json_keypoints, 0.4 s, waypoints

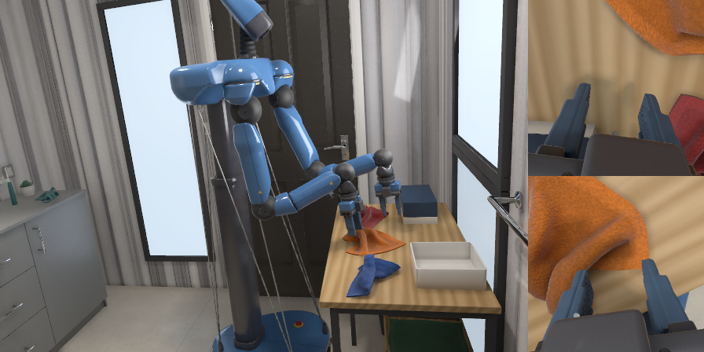R 421 -104 87, 13 0 -99, -29 -96 -4, 49. L 545 69 97, 12 0 -99, -99 12 -12, 48. Base. Camera 639 -1604 712, -34 91 -25, 94 32 -11
{"right": {"points": [405.6, -104.3, 205.8, 430.5, -70.8, 88.2, 410.9, -136.6, 85.4]}, "left": {"points": [530.7, 68.9, 215.8, 511.6, 73.6, 92.7, 578.6, 65.2, 100.7]}, "base": [0.0, 0.0, 0.000]}

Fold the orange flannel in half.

{"right": {"points": [401.0, -125.5, 185.2, 419.7, -89.3, 67.4, 397.2, -152.5, 63.6]}, "left": {"points": [567.3, -7.0, 196.3, 544.4, 6.4, 74.5, 603.3, -27.2, 78.7]}, "base": [0.0, 0.1, 0.000]}
